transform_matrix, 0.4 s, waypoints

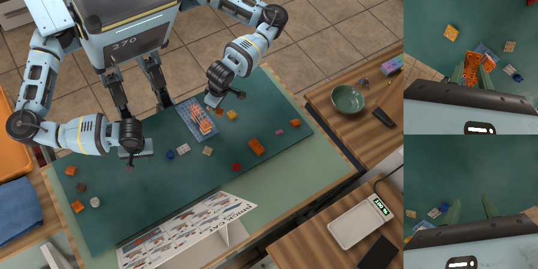R 479 -193 898, 0 1 -100, -40 -92 -1, 48. L 440 147 924, 0 1 -100, 45 -89 -1, 31. Base. Camera 981 -294 2019, -38 27 -88, 51 86 4
right matrix: 0.918 -0.397 -0.003 0.479 -0.397 -0.918 0.010 -0.193 -0.007 -0.008 -1.000 0.898; gripper: 0.048
left matrix: 0.894 0.448 -0.002 0.440 0.448 -0.894 0.007 0.147 0.002 -0.007 -1.000 0.924; gripper: 0.031
base: 0.000 0.000 0.000

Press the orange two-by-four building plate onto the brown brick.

right matrix: 0.923 -0.385 -0.011 0.479 -0.385 -0.923 0.013 -0.193 -0.015 -0.007 -1.000 0.898
left matrix: 0.999 0.038 -0.003 0.419 0.038 -0.999 0.002 0.097 -0.003 -0.003 -1.000 0.922; gripper: 0.018
